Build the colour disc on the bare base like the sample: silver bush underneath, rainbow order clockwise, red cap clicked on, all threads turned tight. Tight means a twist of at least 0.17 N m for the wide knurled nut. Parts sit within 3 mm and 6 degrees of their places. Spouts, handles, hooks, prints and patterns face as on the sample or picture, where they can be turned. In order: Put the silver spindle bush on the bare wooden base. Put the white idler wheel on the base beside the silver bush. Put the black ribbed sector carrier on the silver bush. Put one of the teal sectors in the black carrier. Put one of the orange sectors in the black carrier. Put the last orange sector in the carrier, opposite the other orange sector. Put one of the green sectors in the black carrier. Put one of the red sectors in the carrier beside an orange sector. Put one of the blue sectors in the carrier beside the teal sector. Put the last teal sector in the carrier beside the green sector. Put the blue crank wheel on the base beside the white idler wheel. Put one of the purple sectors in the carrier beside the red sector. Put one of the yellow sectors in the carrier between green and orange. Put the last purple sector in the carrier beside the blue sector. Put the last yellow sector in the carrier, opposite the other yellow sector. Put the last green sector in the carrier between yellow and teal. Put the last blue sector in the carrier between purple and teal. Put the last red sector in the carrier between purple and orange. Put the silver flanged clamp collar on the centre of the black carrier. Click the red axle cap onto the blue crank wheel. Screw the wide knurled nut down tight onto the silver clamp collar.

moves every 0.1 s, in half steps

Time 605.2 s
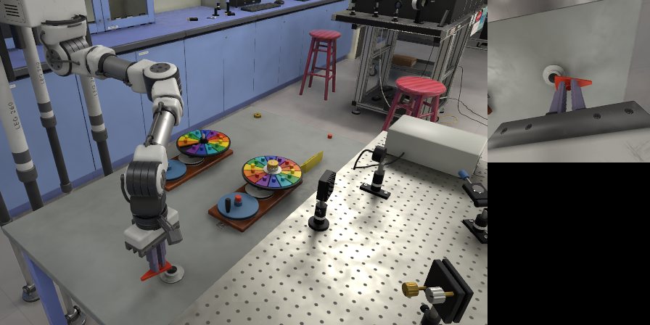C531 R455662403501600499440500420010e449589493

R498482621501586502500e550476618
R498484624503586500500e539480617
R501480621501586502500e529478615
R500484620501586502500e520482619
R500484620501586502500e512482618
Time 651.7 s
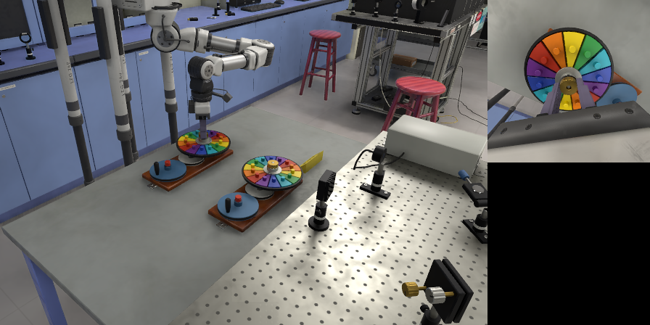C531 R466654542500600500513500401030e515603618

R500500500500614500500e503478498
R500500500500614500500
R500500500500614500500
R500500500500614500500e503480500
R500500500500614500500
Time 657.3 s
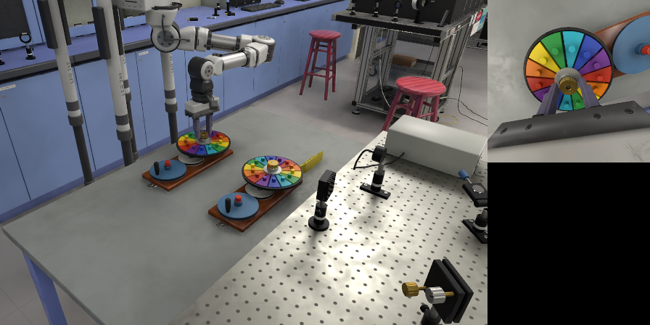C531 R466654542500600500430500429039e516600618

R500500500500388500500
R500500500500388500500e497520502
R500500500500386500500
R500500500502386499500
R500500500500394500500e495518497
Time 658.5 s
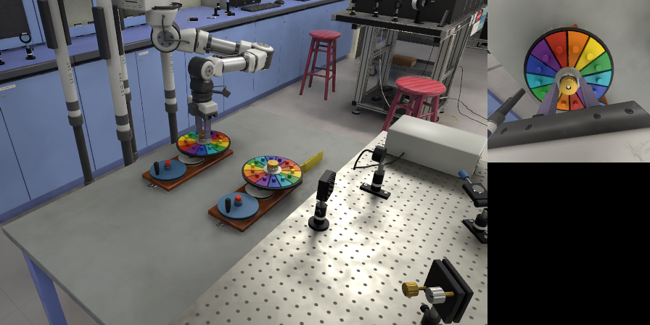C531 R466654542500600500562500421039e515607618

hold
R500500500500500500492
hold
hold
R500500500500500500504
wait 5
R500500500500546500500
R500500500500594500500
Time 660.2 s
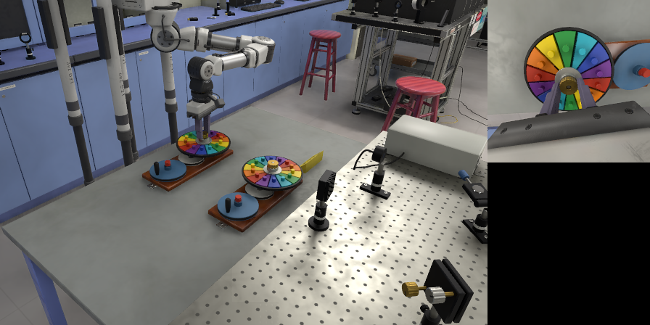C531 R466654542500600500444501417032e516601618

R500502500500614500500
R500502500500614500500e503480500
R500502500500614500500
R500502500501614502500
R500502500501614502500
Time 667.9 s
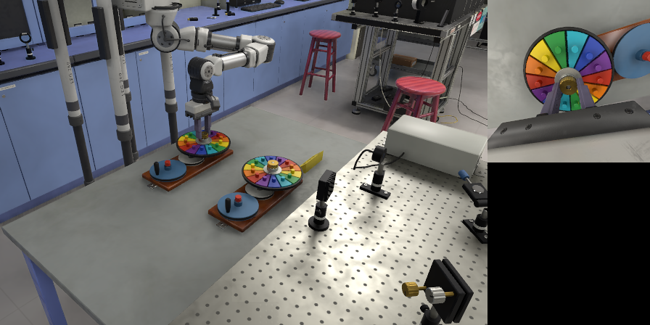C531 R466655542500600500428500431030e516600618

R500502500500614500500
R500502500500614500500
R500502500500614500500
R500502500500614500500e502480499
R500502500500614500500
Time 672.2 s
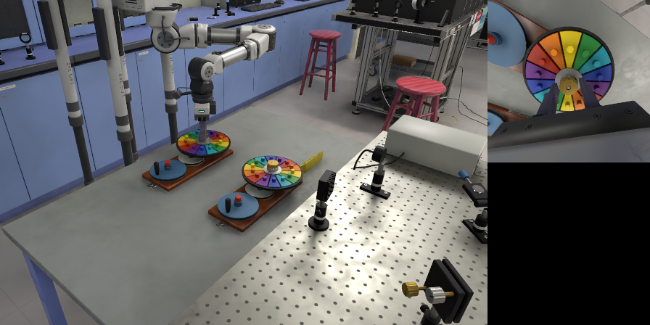C531 R466655542500600500483500599039e517589617

R500500500502386499500
R500500500500388500500e499508498
R500500500500388500500
R500500500500386500500
R500500500500386500500
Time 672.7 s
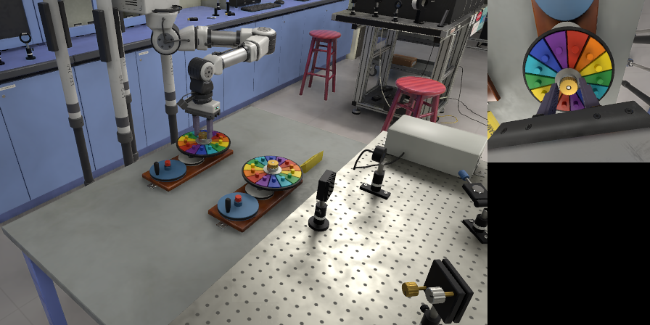C531 R466655542500600500406500535039e517592617

R500500500500386500500e498512501
R500500500500386500500
R500500500502386499500e500512500
R500502500502388499500
R500500500500388500500e498512501
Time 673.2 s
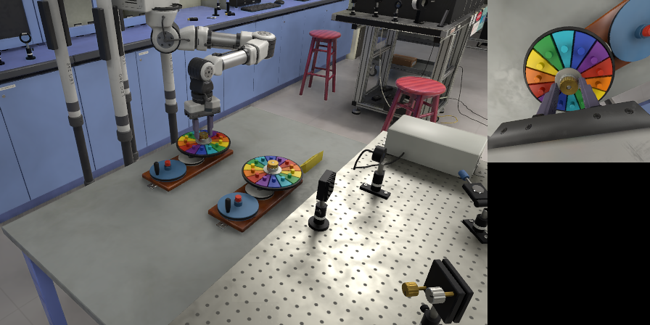C531 R466655542500600501416500445039e517596617

R500500500500386500500
R500500500500386500500e498512501
R500500500500386500500
R500500500499386498500
R500500500499386498500e497516500
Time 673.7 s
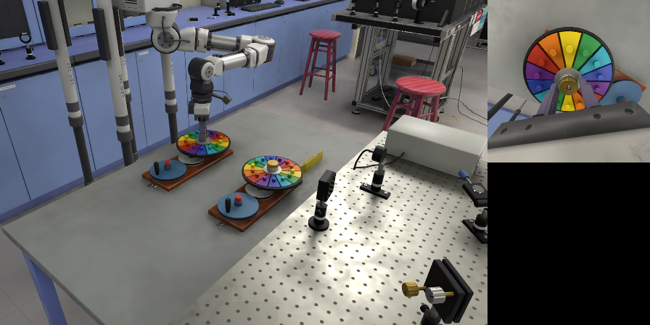C531 R466655542500600500516500401039e516601618

R500500500500394500500
R500500500500434500500
R500500500500476500500
R500500500500496500500
R500500500500500500489
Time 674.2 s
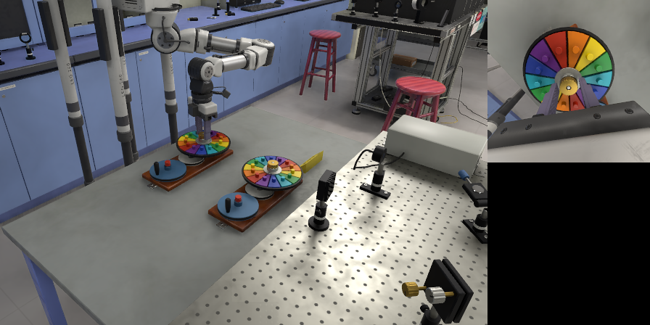C531 R466655542500600500562500421039e516603618

hold
hold
hold
R500500500500500500492
hold
hold
R500500500500500500504
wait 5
R500500500500544500500e502488499
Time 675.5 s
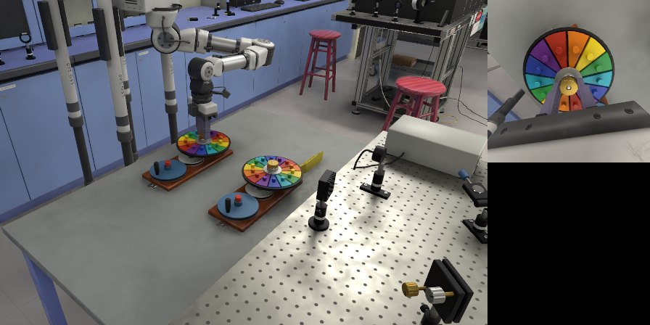C531 R466655542500600500562500421032e516603618

R500500500500586500500
R500500500500604500500
R500500500500606500500e503480500
R500500500500606500500
R500500500500606500500
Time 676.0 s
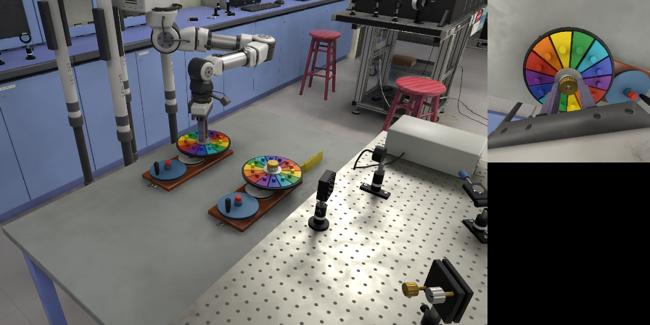C531 R466655542500600500478500402032e516598618

R500500500500606500500
R500500500500602500500e502482499
R500500500500578500500
R500500500500552500500
R500500500500538500500
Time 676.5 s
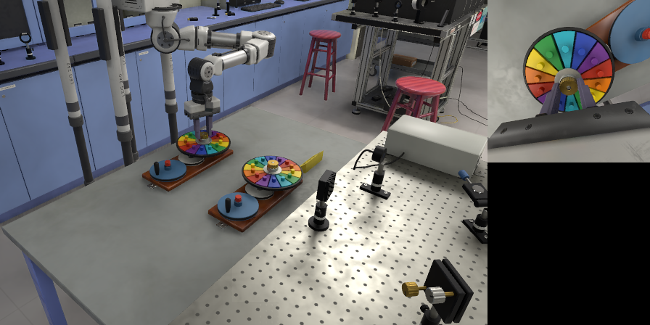C531 R466655542500600500418500443032e517595618

R500500500500536500500
R500500500500534500500
R500500500500538500500
R500500500500554500500
R500500500500570500500
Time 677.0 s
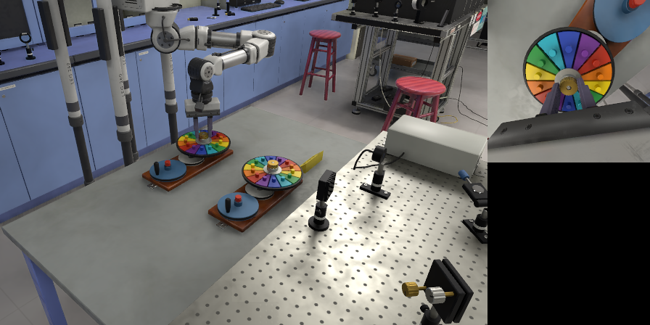C531 R466655542500600500402500481032e517595617

R500500500500578500500e500484497
R500500500500578500500
R501500502500560500500
R501500502500540500500
R501500502502528499500
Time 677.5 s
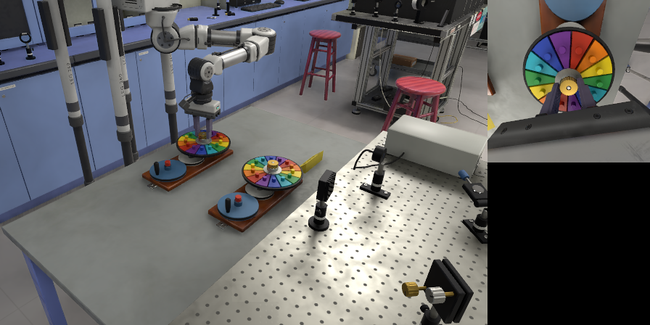C531 R466655542500600500408500539032e517592617

R500500500502526499500
R500500500500526500500
R501500502500530500500
R501500502500550500500
R501500502500570500500e500488500
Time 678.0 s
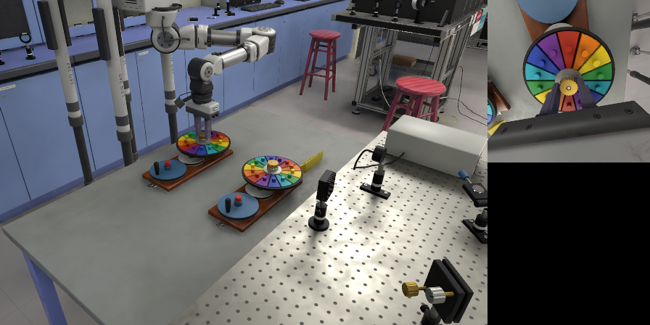C531 R466655542500600500424500565032e517592617

R500500500500578500500
R500500500500580500500
R500502500500582500500
R501502502500582500500e500488497
R501502502500582500500
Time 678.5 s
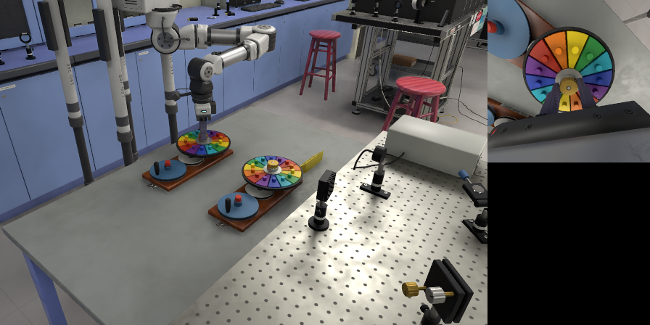C531 R466655542500600500488500599032e517589617

R501502502500582500500
R500502500500580500500
R500502500500580500500
R500502500500582500500e499486496
R500502500500582500500
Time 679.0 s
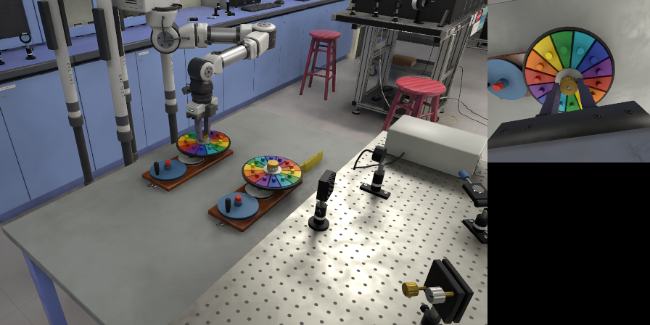C531 R466655542500600500559500581032e517587617

R500502500500582500500
R500502500500580500500
R500502500500580500500
R500502500500582500500
R500502500500582500500
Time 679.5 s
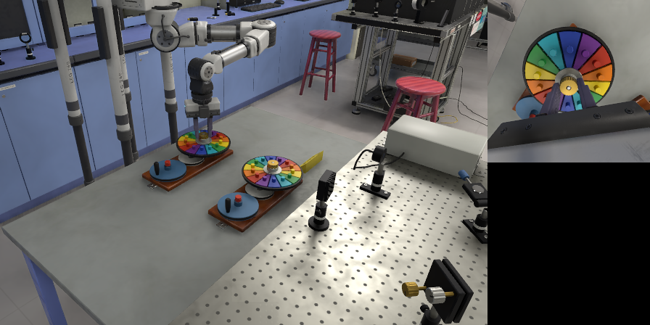C531 R466655542500600500598500520032e517585617

R500500500500472500500e500502500
hold
hold
hold
hold
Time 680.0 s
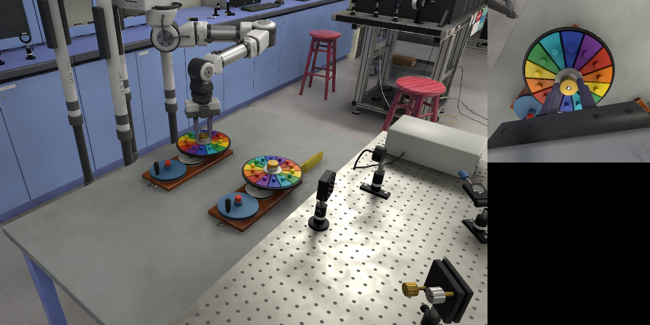C531 R466655542500600500595500531032e517586617

R500500500500514500500
R500500500500528500500
R500500500500534500500
R500500500500534500500
R500500500500522500500
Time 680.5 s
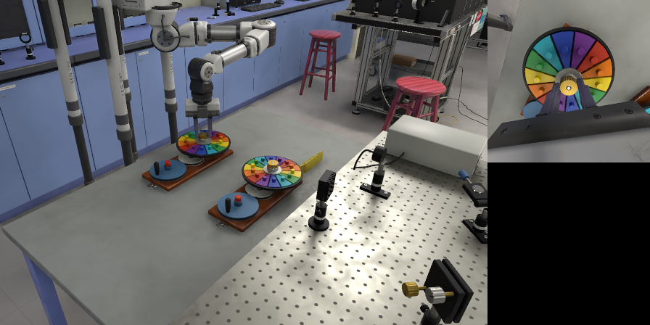C531 R466655542500600500599500511032e517585617

hold
hold
R500500500500514500500
R500500500500526500500
R500500500500520500500
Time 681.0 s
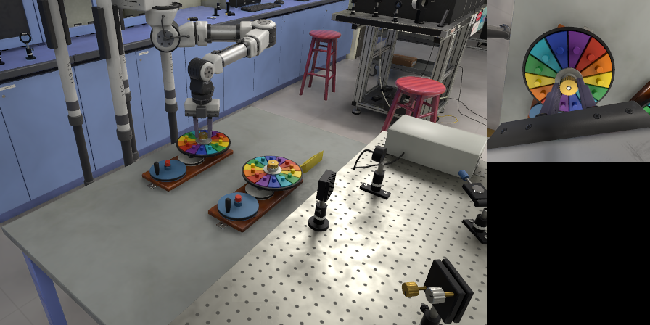C531 R466655542500600500600500499032e517585617

hold
R500500500500502500500
hold
R500500500500504500500
R500500500500514500500
R500500500500526500500
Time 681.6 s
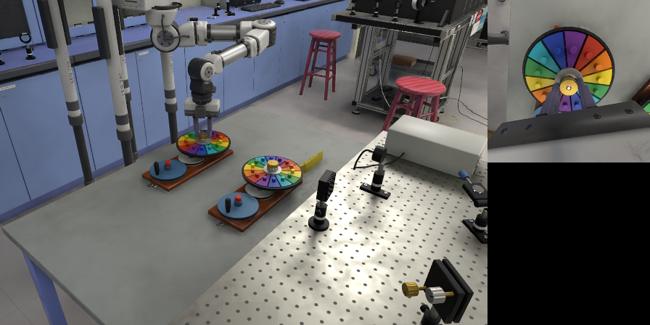C531 R466655542500600500600500491032e517585617

R500500500500532500500
R500500500500530500500e500490500
R500500500500518500500
R500500500500506500500
hold
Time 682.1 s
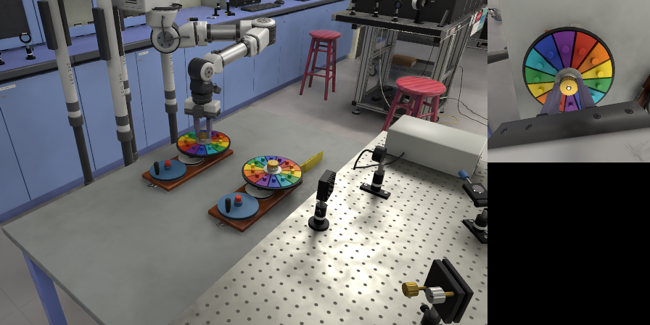C531 R466655542500600500596500472030e517584616

hold
R500500500500512500500
R500500500500522500500
R500500500500520500500
hold
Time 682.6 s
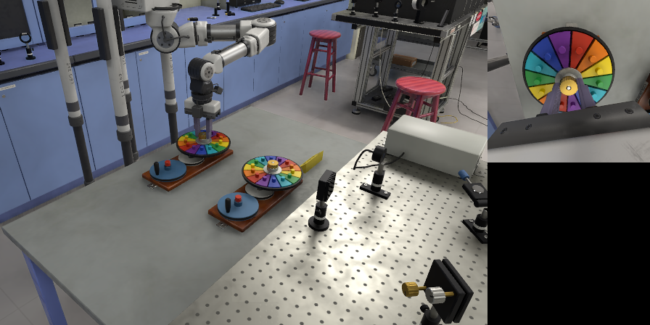C531 R466655542500600500593500464031e517584616

hold
R500500500500504500510
R500500500500504500509
hold
hold
hold
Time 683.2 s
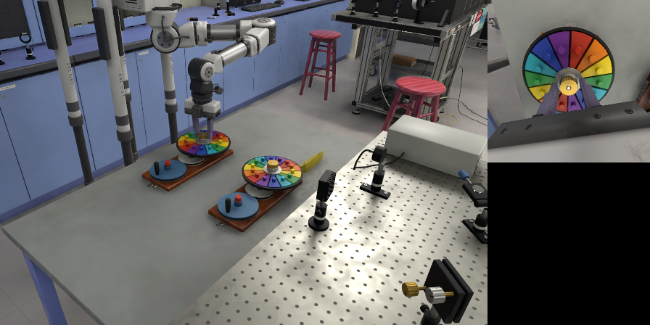C531 R466655542500600500593500463040e517584616

hold
hold
hold
R500480500500500500540
R500456500500500500540
R500424500500500500540
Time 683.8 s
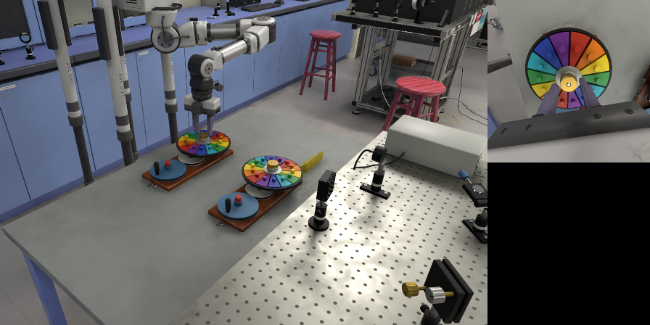C531 R466651542500600500593500462040e517582617

R500400500500500500540e495446509
R500388500500500500540e491442505
R500392500500500500540e490448503
R500416500501500502532e491462502
R500444500e494472502
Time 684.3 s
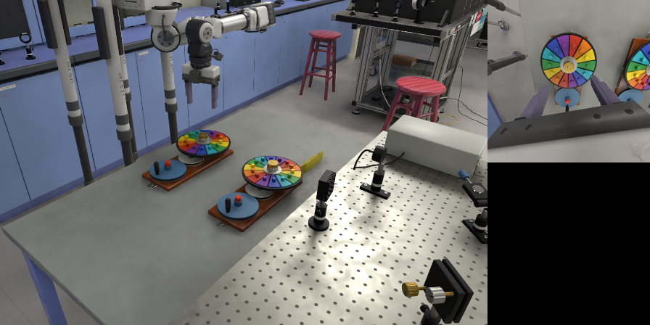C531 R466625542500600499592500462080e515569619

R500472500
hold
hold
hold
hold
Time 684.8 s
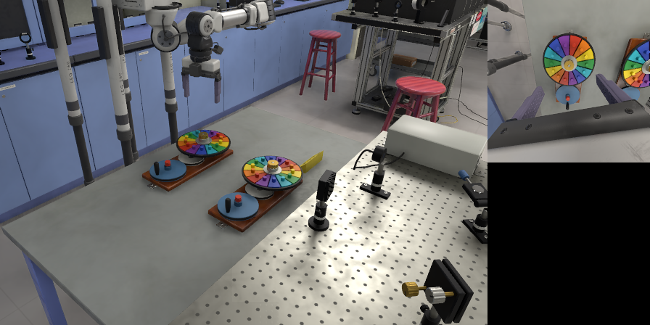C531 R466621542499600500592501462100e514567619

hold
hold
hold
hold
hold
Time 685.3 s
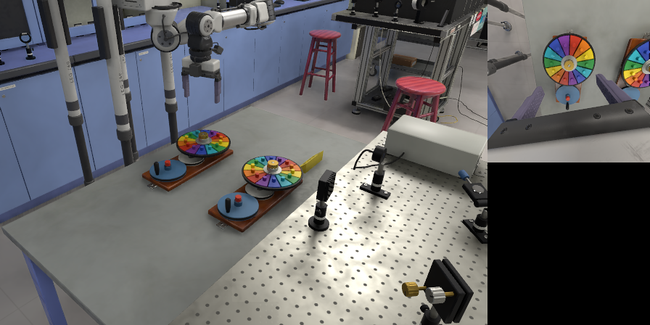C531 R466621542499600500592501462100e514567619

done
